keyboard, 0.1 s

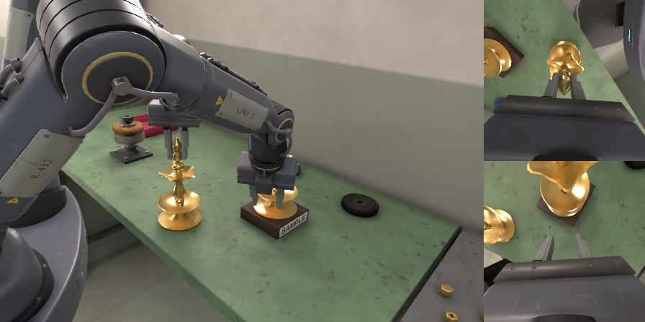R 68 387 626, 8 93 37, 98 0 -22, 41. L -138 327 723, 0 100 1, -100 0 1, 23. Base. Camera 510, 2 43 90, 100 -4 0

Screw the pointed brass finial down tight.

L> e12 x23
